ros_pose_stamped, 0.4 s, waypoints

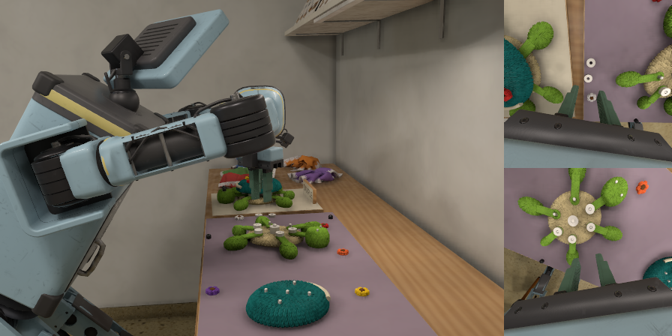R 453 -3 152, 1 0 -100, 66 -75 1, 30. L 470 274 109, 0 0 -100, -21 -98 0, 35. Base. Camera 352 -1102 440, 7 98 -19, 100 -8 -3
right_pose: {position: {x: 0.4534, y: -0.0033, z: 0.1525}, orientation: {x: 0.936, y: 0.351, z: 0.003, w: 0.003}}
right_gripper: {position: 0.0296}
left_pose: {position: {x: 0.4698, y: 0.2743, z: 0.1087}, orientation: {x: 0.995, y: -0.103, z: -0.002, w: 0.002}}
left_gripper: {position: 0.0352}
base: {forward: 0.0000, left: 0.0000, turn_left: 0.000}

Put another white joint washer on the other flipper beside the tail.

right_pose: {position: {x: 0.4603, y: -0.1164, z: 0.1525}, orientation: {x: 0.896, y: 0.443, z: 0.003, w: 0.004}}
left_pose: {position: {x: 0.4699, y: 0.2734, z: 0.0574}, orientation: {x: 0.995, y: -0.103, z: -0.002, w: 0.001}}
base: {forward: -0.0001, left: 0.0000, turn_left: 0.000}
